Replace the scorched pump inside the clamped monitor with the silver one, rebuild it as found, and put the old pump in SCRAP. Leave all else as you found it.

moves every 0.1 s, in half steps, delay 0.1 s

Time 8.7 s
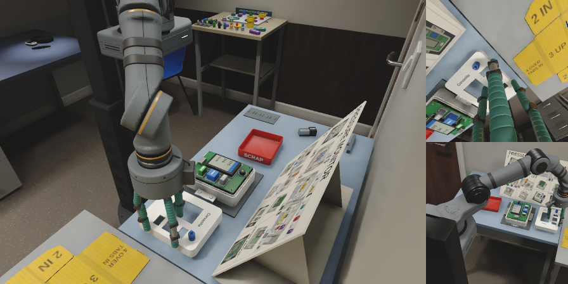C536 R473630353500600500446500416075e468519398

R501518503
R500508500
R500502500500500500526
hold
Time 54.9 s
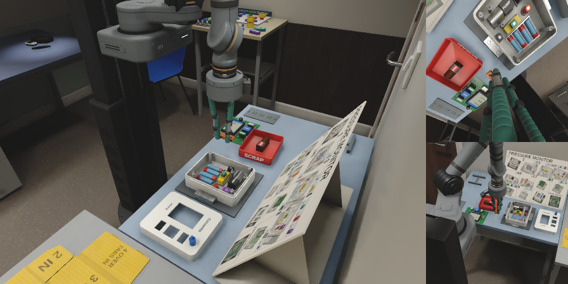C536 R508622431500600500445500416024e503492441

R524496400
R525500398
R523500404
R520506418
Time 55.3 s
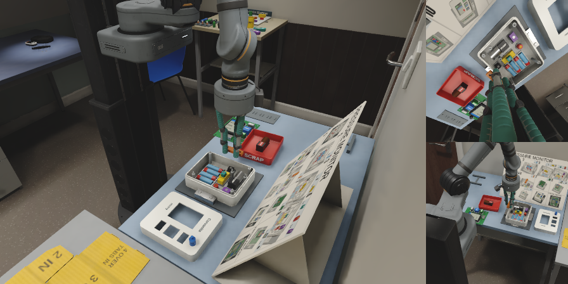C536 R513621410499600501445500416024e503494434

R515514436
R510520463
R503524486
R501516498
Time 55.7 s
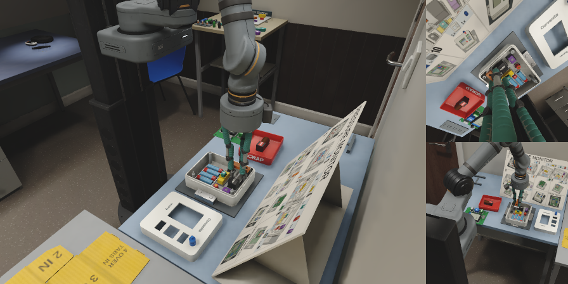C536 R516625398500600501445500416024e503500426

hold
hold
hold
R499500502
R498504504500498500500
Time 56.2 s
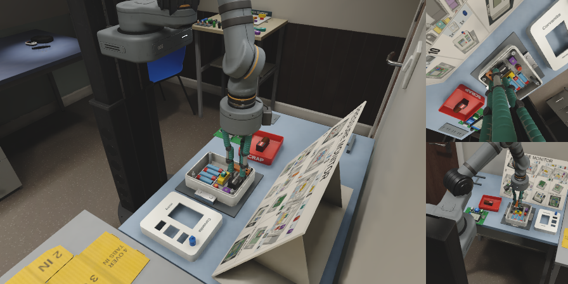C536 R516626398500600500445500416024e503502426

R495508504
R495510504
R499508502
R502508501
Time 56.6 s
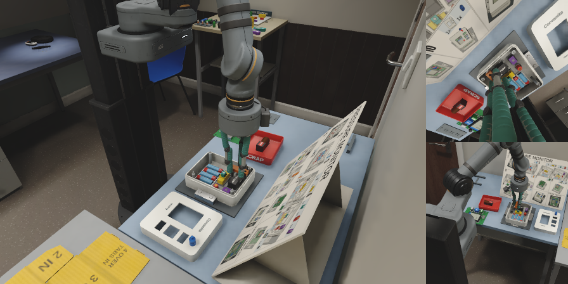C536 R515628399500600500446500416024e503503425

R502510501
R500510500
R500514500
R499516502
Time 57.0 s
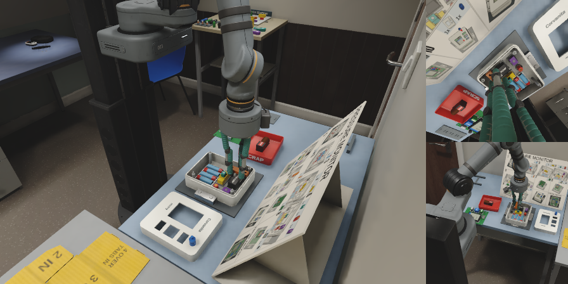C536 R515629399500600500446500416024e503504425

R499516502
R499516502
R499516502
R499518502
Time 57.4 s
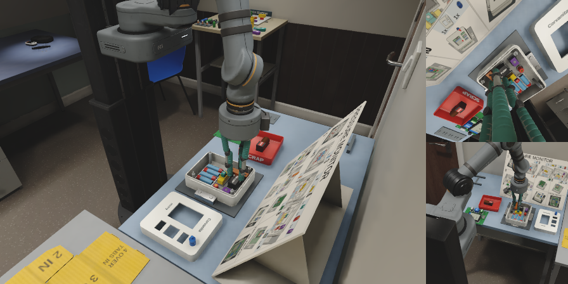C536 R515630399500600500446500416024e503505424

hold
hold
R499512502
R499508502
R499502502
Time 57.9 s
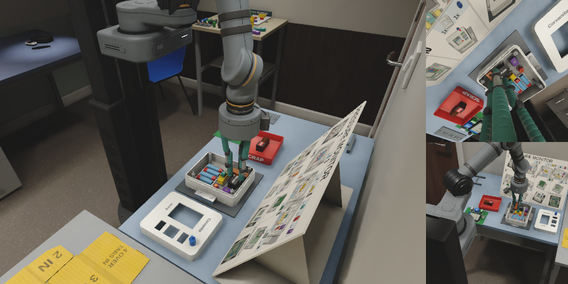C536 R515630399500600500446500416024e503505424

R499498502
hold
hold
hold
R499500502
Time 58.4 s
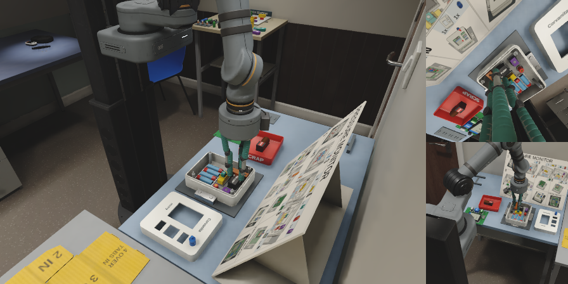C536 R515630399500600500446500416024e503505424

R499500502500500500510
R499502502500500500507
hold
hold
hold
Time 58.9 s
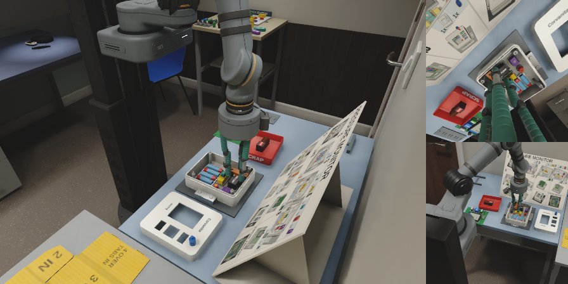C536 R515630399500600500446500416031e503505424

hold
hold
R501486498
R500470500500500500540
R501458512500494500540
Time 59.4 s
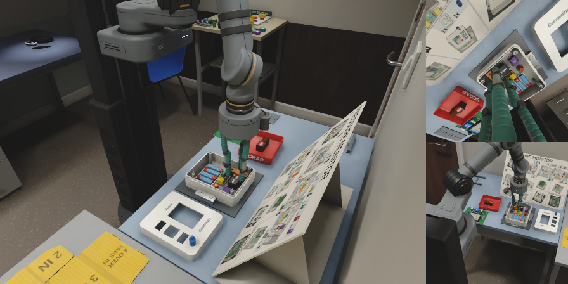C536 R515629399500600500446500416031e503504425

R501454525502484501540
R504468540502474501540
R506488550500466500540
R507500553500464500540
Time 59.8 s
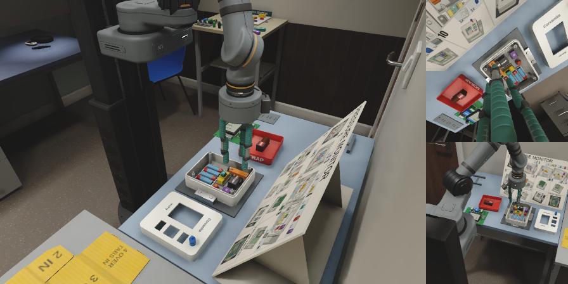C536 R516621404500600500456500410051e503496430

R504502554500464500540
R504500554499462502540
R505500556501464503535
R506500555502464501500
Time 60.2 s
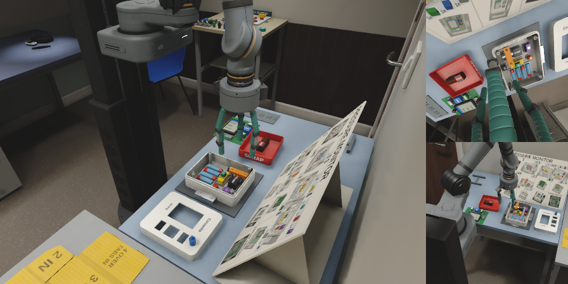C536 R517621416500600499483499402087e505493436

R506500555502464501500
R506500555500464500500
R505500556500464500500
R505502556502464501500
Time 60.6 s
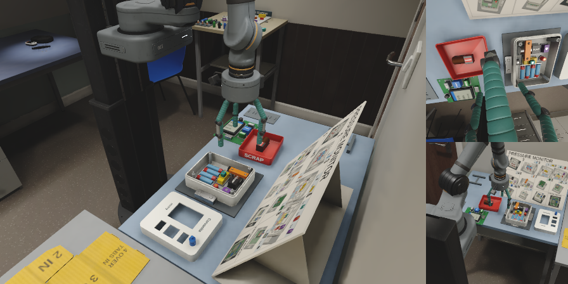C536 R518620428500600500510500401113e509490442

R504502554502464501500
R504500554500464500500
R505498556500462500500
R505500556502464501500
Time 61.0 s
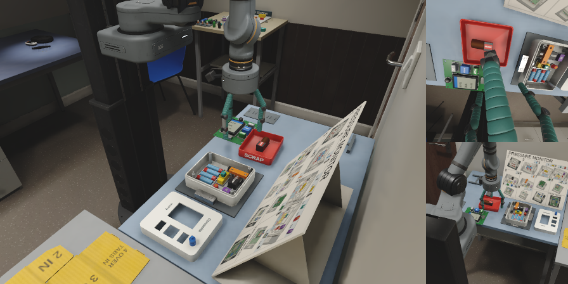C536 R519621440500600500537500407113e513489447

R503502555502464501500e507502553
R503502555500464500500
R501500559499464502500
R504504554499464502500
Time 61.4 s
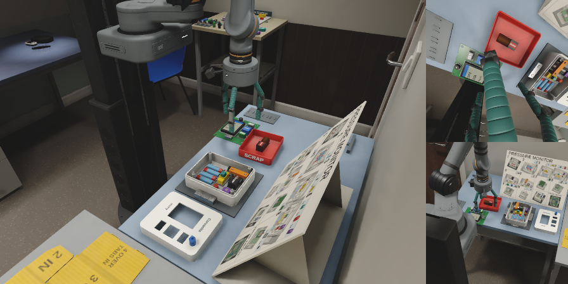C536 R520621452501600500562500421113e515489457

R506514550500464500500
R505532543500470500500
R503548533500478500500
R501544521499488502500
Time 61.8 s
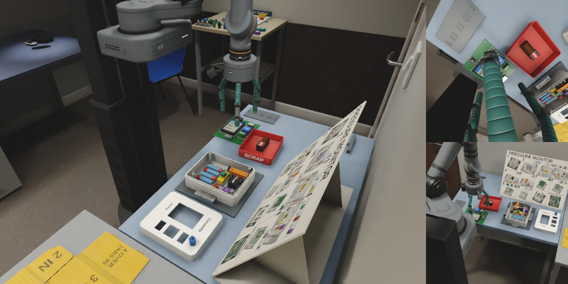C536 R521624463501600500580500440113e515492469

R501532507
R500516500500500500500
hold
hold
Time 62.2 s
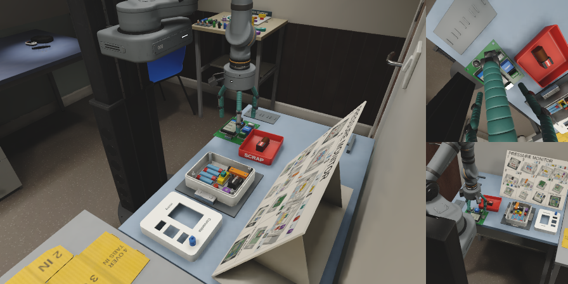C536 R521632466500600500583500445113e515500472

hold
hold
hold
R502510501
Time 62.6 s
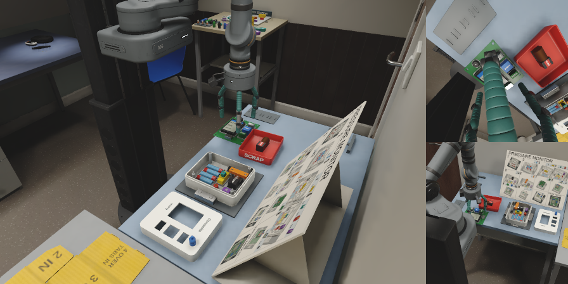C536 R521632466500600500583500445113e515500472

R501522503
R501528503
R502528501
R500522500
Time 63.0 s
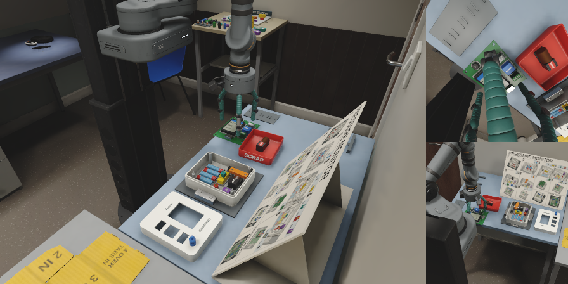C536 R521636466500600500583500445113e516504472

R500516500
hold
R500502500
hold
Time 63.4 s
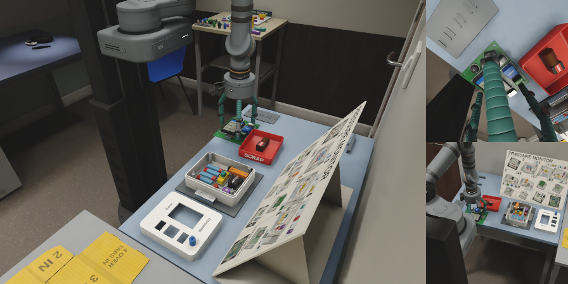C536 R521639466500600500583500445113e516507472

hold
hold
R500500500500500500470
hold
hold
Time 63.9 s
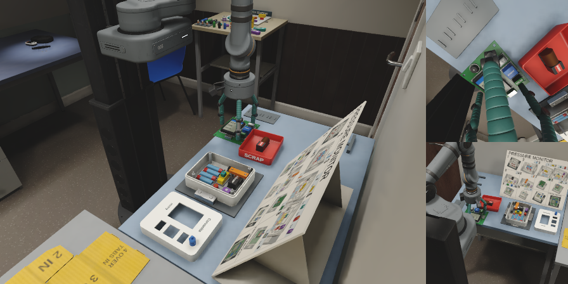C536 R521639466500600500583500445113e515507472

hold
hold
hold
hold
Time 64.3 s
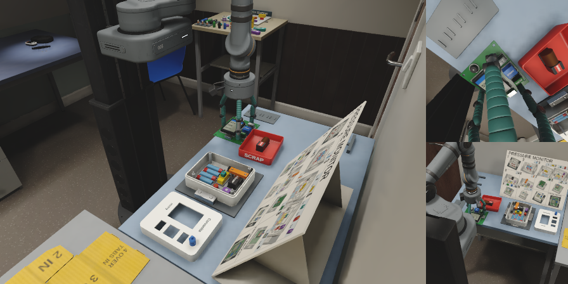C536 R521639466500600500583500445100e515507472

hold
hold
hold
R500488500
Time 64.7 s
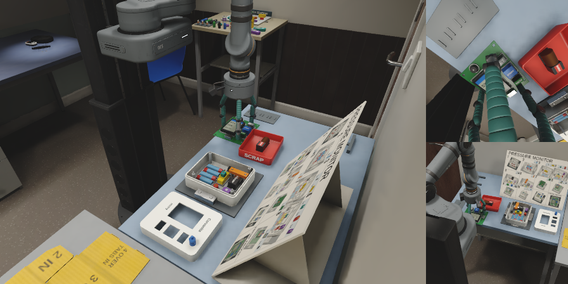C536 R521639466500600500583500445099e515507472

R497474501
R497462501
R496456503
R497450501502502501500
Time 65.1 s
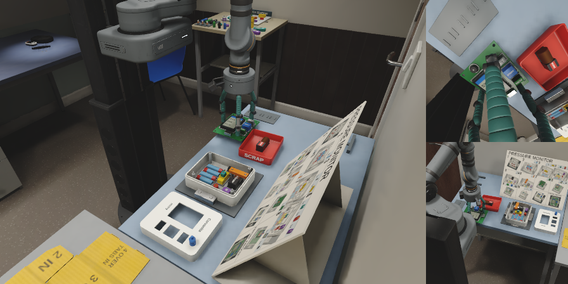C536 R521634466500600500583500445099e515502473

R496448494502506501500
R493454474500518500500
R488464458500528500500
R484480447502534501500
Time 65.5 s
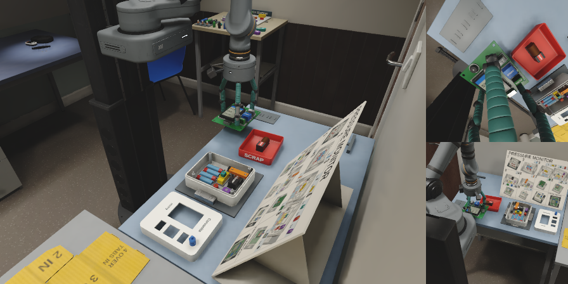C536 R520623464500600500580500439099e514491471

R485494443501536498500
R486502443501538498500
R485502445500538500500
R486500443500536500500
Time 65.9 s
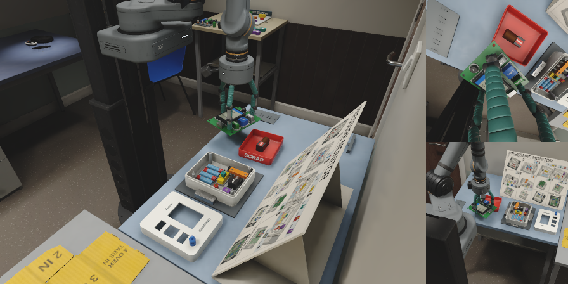C536 R517621452500600500560500420099e512489459

R486498443500536500500
R487500442498536499500e484498447
R485500443498538499500e482500448
R484500444498538499500e480502460
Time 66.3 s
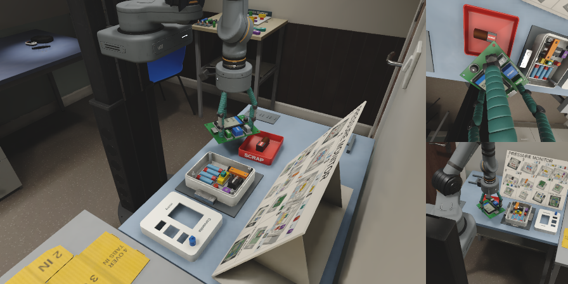C536 R514621440500600500536500407099e509489447

R485500445500536500500e479504467
R485498445501536498500e473506475
R486498443501536498500e473506477
R485500445498538499500e479510476
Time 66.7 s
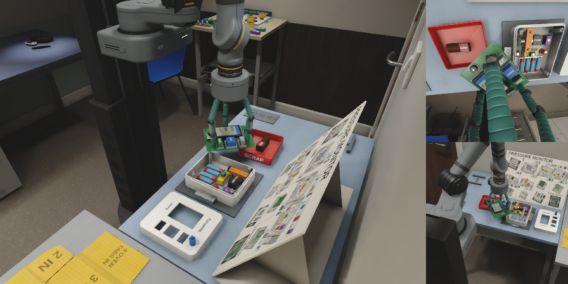C536 R510621428500600501508501400099e504490439

R486500443497538501500e483508471
R486498443497536501500e483508476
R485498443500536500500e480508474
R485500445500538500500e481512475
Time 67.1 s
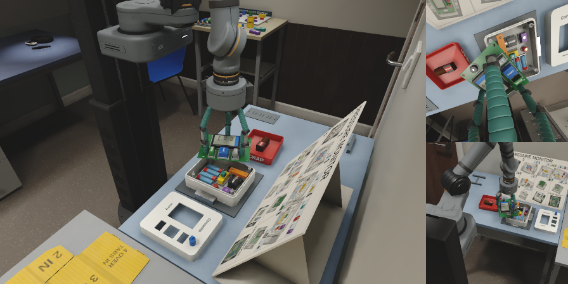C536 R507621415500600500480500402099e500492434

R485500445498536499500e482514477
R487500451498532499500
R490502459498526499500
R494508472498518499500
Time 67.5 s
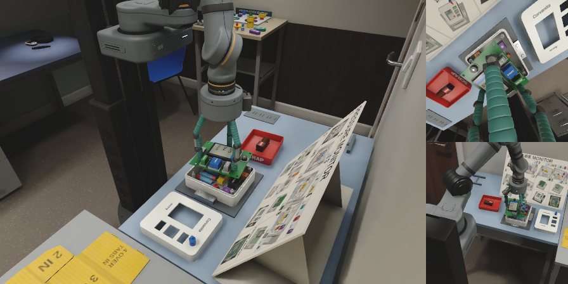C536 R504621404500600500454500411099e496494428

R496514487500510500500
R498512495
hold
hold
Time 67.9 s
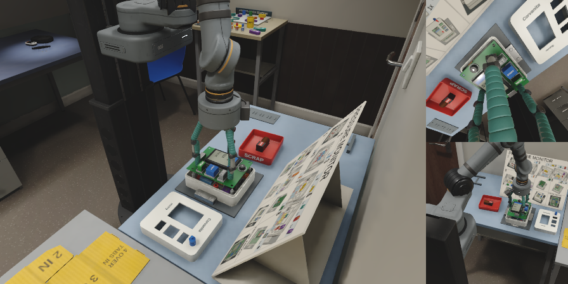C536 R503623400500600500446500416099e495497425

hold
R501502503
R501508503
R502510501
R500508500
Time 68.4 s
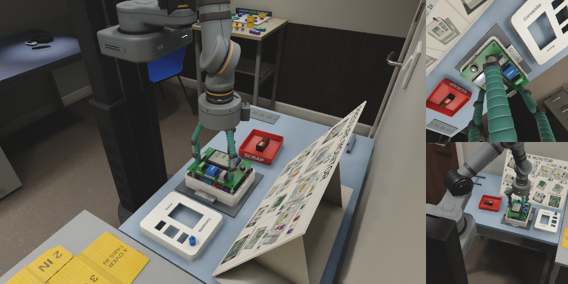C536 R503624400500600500446500416099e495498425

R500508500
R500508500
R500508500
R500510500
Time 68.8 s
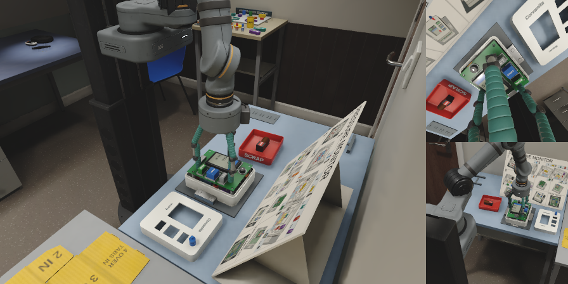C536 R504626400500600500446500416099e495499424

hold
R500502500
R500500500
hold
hold
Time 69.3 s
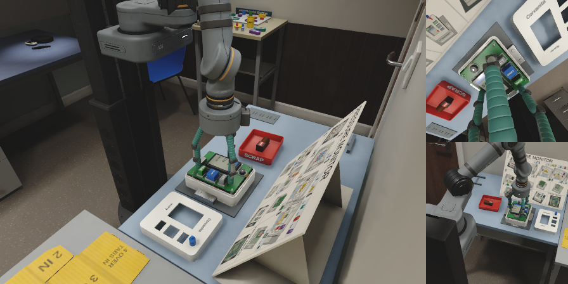C536 R503627400500600500446500416099e496500424

hold
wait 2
R500500500500500500511
hold
hold
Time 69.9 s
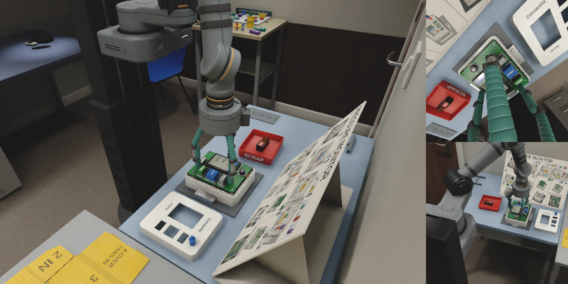C536 R503627400499600500446500416103e496500424

hold
R500492500
R500482500
R499470497500500500491
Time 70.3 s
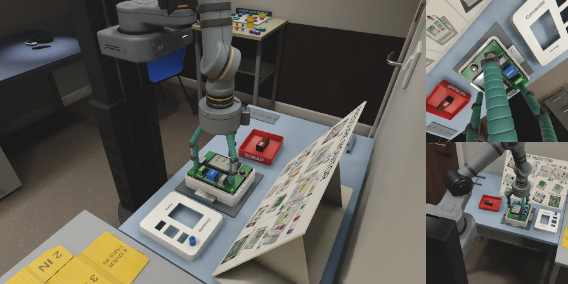C536 R503626400500600500446500416110e496500424

R496458494
R487462482
R473482461
R461496440
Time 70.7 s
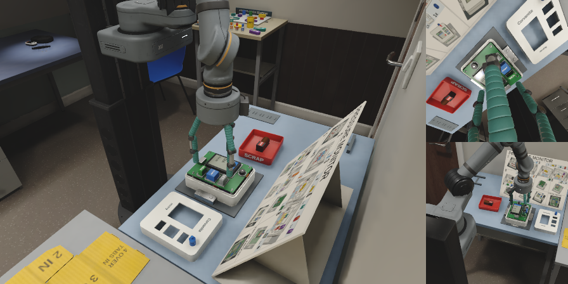C536 R502618397500600500446500416101e493494426

R453502426
R449502420
R445500418
R445500418
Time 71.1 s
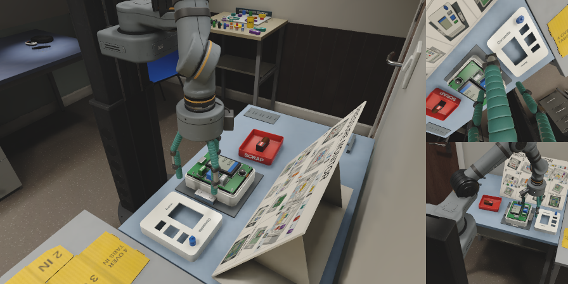C536 R491619381500600501446500416101e485498417

R446500416
R447500419
R450500423
R456510432
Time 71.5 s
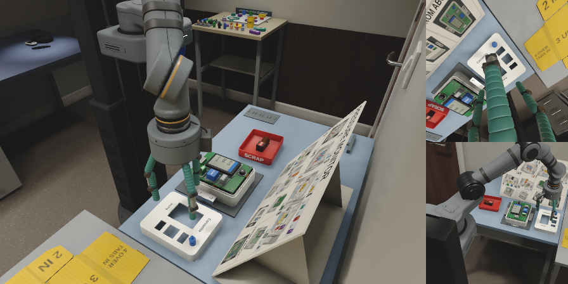C536 R480619363500600501446501416101e475505407

R467526447
R479534467
R492530485
R499520497
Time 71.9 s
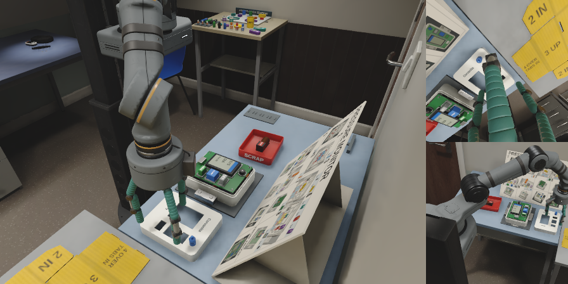C536 R473624353500600501446501416101e469514400

hold
hold
hold
R501512498
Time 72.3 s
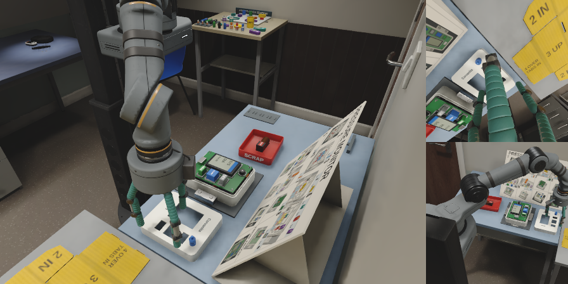C536 R473626353500600500446500416101e469516399

R503522499500502500500
R502530501
R501530498
R500524500
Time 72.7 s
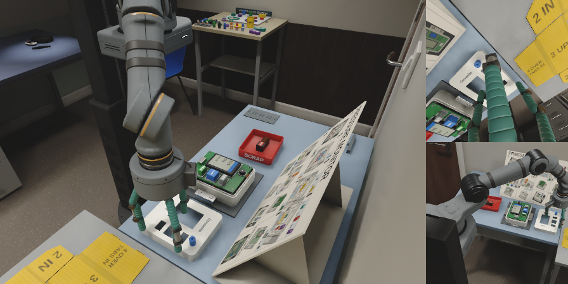C536 R474631353500600500445500416101e469519398

R500516500
R500508500
hold
hold
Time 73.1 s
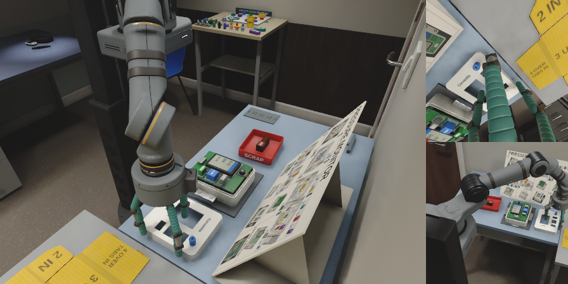C536 R474634353500600500445500416101e469522398

R500500500500500500462
hold
hold
hold
hold
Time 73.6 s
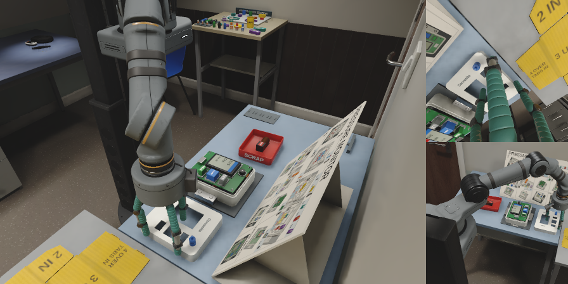C536 R474634353500600500445500416085e469522398

hold
hold
hold
hold
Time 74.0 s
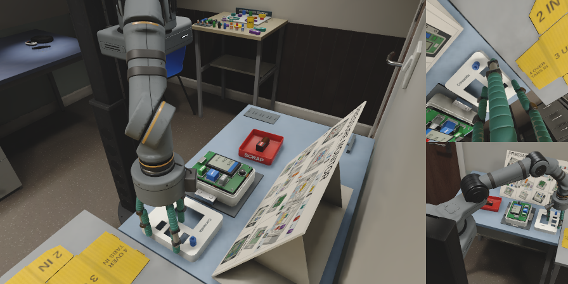C536 R473634353500600500445500416076e469522398

hold
hold
hold
R500490500
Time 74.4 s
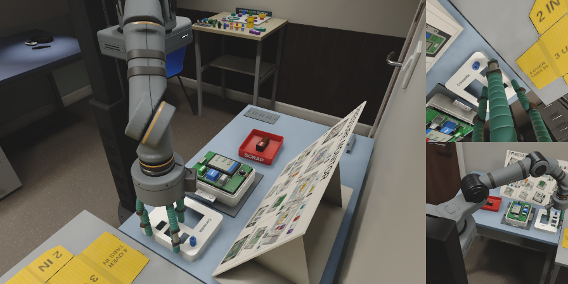C536 R473633353500600500445500416075e469522398

R500476500
R500462500
R499456502
R500454500
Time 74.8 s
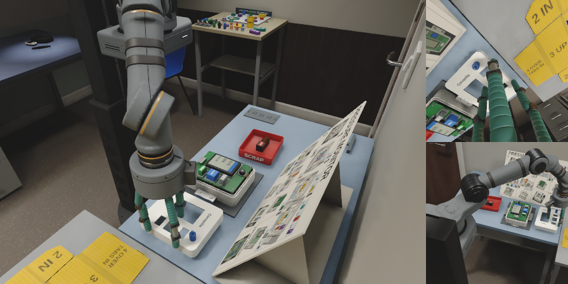C536 R474628353500600500445500416075e469518399

R502454501
R505448507
R512444520
R528458541
